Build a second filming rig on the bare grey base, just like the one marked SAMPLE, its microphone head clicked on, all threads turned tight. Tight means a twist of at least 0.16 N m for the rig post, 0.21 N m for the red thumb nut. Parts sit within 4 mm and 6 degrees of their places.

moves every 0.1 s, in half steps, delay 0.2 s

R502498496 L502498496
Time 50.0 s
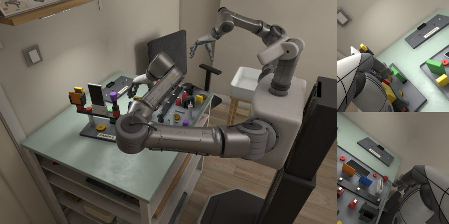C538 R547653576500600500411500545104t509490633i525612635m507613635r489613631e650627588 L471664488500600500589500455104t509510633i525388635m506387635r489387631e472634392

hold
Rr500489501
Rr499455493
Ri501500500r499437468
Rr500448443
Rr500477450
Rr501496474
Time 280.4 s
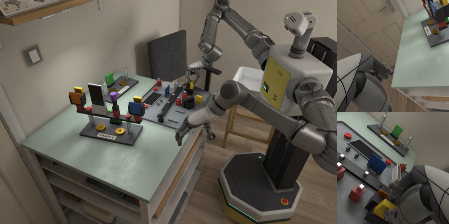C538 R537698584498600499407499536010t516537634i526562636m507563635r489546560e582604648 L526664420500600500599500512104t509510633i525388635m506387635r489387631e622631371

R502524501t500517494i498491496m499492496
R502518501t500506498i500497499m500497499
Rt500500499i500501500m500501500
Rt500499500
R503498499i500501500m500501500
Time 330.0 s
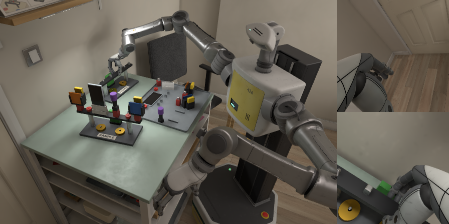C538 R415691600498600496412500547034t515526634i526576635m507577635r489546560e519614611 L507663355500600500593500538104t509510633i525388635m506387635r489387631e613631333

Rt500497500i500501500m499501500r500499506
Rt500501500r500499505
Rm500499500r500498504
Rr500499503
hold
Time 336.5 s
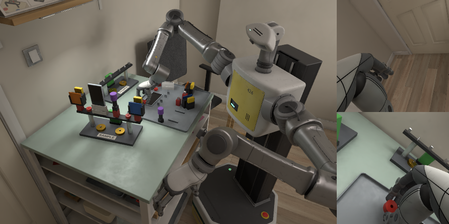C538 R464708544500600500411500545020t516532634i526568635m507569635r489546561e510610602 L507664355500600500593500538104t509510633i525388635m506387635r489387631e613631333

R449464527500490500500t501516495
R432452533499486502500t501516495
R422444539497486501500t501516495
R419444540497486501500t501517495i498492497
R417446539499484502500t501518494i498491497m499491497
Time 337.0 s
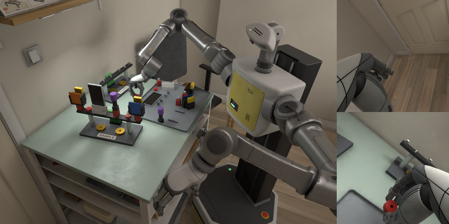C538 R449698551500600500407500537020t516533634i526568636m507569635r489546560e517610608 L507663355500600500593500538104t509510633i525388635m506387635r489387631e613631333

R416448541499484502500t502519494m499490497e503494499
R416452541499484502500t502522493i498489497m499489496e494496494
R413456541498482504500t502523492i498489496e486496488
R411466545498482504500t502523492
R411472545498484504500t502522492
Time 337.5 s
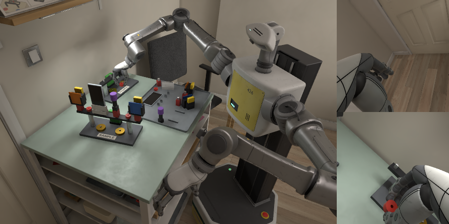C538 R426685561500600498402501522019t516533634i525568635m506568635r489546560e518610608 L507663355500600500593500538104t509510633i525388635m506387635r489387631e613631333

R413484541498484504500t502522492
R417496539501484503500t501522492
R435504531501488503500t501522492
R458508518499492502500t501522493
R484506509499496502500t501522493
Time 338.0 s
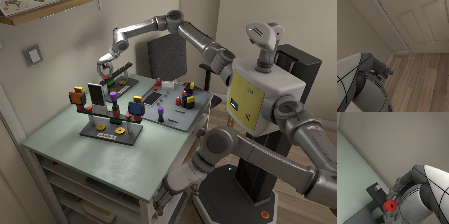C538 R402682573500600497400500507019t516533634i525568635m506569635r489546560e509613602 L507664355500600500593500538104t509510633i525388635m506387635r489387631e613631333

Rt501522492
R503498499t501522492
Rt501522492
Rt501522492
R504504497501500503500t501522492
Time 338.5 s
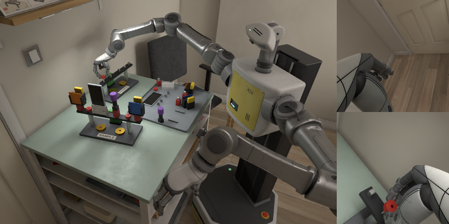C538 R401683573499600497400499506019t516533634i525568635m506569635r489546560e507614601 L507663355500600500593500538104t509510633i525388635m506387635r489387631e613631333

R506508497503498504500t501522492
R505510498t500521493
R504512497502500501500t500521493m500488495
R503508499t500521493
Rt500522492
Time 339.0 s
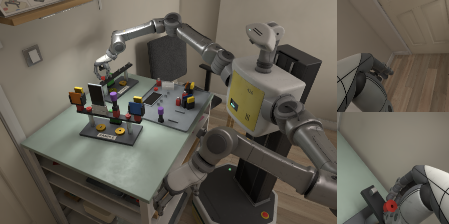C538 R401685573498600498400498505019t516533634i525568635m506568635r489546560e507615602 L507663355500600500593500538104t509510633i525388635m506387635r489387631e613631333

Rt500522492m500489495
Rt500522492
Rt500522492
Rt500522493
Rt500522493
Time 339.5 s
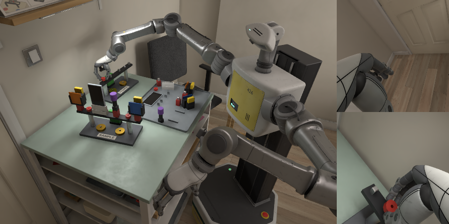C538 R401686573498600498400498506019t516533634i525568635m506568635r489546560e507615602 L507663355500600500593500538104t509510633i525388635m506387635r489387631e613631333

R504496497t500522493
Rt500522493
Rt500522493
Rt500522493
Rt500522492
